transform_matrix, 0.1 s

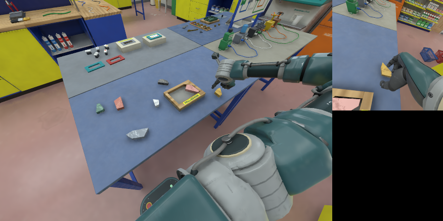R 348 -612 84, 34 -6 -94, -24 -97 -2, 32, tips 15 14 125, 15 80 126, 6 43 74, -10 41 66, -22 39 60. Base. Camera 110 -50 547, 48 -35 -81, -59 -81 0
matrix: 0.910 -0.242 0.336 0.348 -0.234 -0.970 -0.064 -0.612 0.341 -0.020 -0.940 0.084; gripper: 0.032; thumb: 0.015 0.014 0.125; index: 0.015 0.080 0.126; middle: 0.006 0.043 0.074; ring: -0.010 0.041 0.066; little: -0.022 0.039 0.060
base: 0.000 0.000 0.000

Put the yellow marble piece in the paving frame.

matrix: 0.762 -0.551 0.339 0.340 -0.506 -0.834 -0.218 -0.620 0.403 -0.006 -0.915 0.077; thumb: 0.015 0.015 0.125; middle: 0.006 0.043 0.075; little: -0.021 0.040 0.059
